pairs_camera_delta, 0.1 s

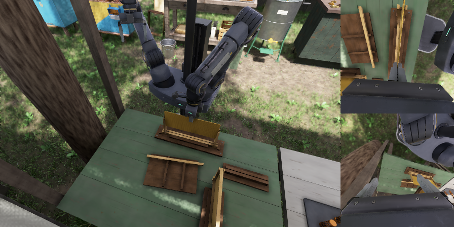R -193 -400 885, 4 85 52, 100 -6 3, 110. L 107 29 835, 1 67 75, 32 -71 63, 1. Base. Camera 845, -2 -66 -75

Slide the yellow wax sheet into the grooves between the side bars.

R: position x=+0 y=+0 z=+0 | L: position x=+1 y=+21 z=+23 rotation rx=-0.1 ry=+0.0 rz=+0.1 grip=+1 | base forward=+0 left=+0 turn_left=+0.0
